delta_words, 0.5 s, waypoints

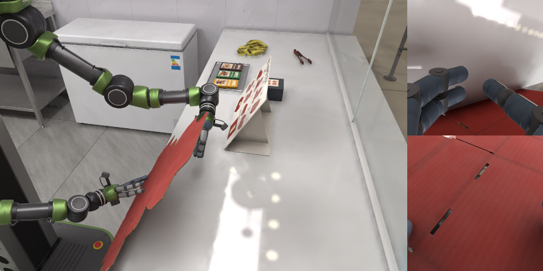R -240 840 845, 95 -22 22, 9 -51 -86, 126, tips 0 -74 146, 12 74 147, -12 76 146. L -27 747 900, -21 77 -60, 8 -59 -80, 15, tips 0 16 145, 12 -16 147, -12 -16 147. Base. Camera 1661, -1 60 80, 100 1 0

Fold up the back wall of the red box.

R right 7 down 7 near 4 tipnear 1 cw 2t500498499i500500500m500491503 L left 50 up 2 near 112 tipnear 6 cw 3 tipleft 9 open 1t500500500i500500500m500500500 B500500500
